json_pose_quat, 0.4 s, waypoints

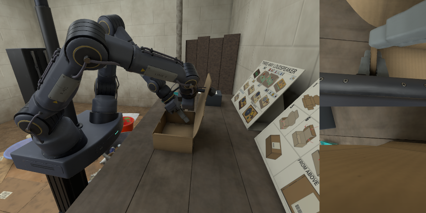R 550 105 951, 3 64 -77, 0 -77 -64, 0. L 536 111 890, 64 0 -77, 0 -100 0, 9. Base. Camera 583 -580 1219, -23 90 -36, 97 24 -3
{"right": {"position": [0.550, 0.105, 0.951], "rotation": [0.339, -0.941, 0.007, -0.014], "gripper": 0.000}, "left": {"position": [0.536, 0.111, 0.890], "rotation": [0.000, 0.939, 0.000, 0.343], "gripper": 0.009}, "base": [0.000, 0.000, 0.000]}

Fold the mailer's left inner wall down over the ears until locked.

{"right": {"position": [0.551, 0.108, 0.940], "rotation": [0.341, -0.940, 0.006, -0.015]}, "left": {"position": [0.536, 0.111, 0.884], "rotation": [0.001, 0.940, -0.001, 0.342], "gripper": 0.008}}
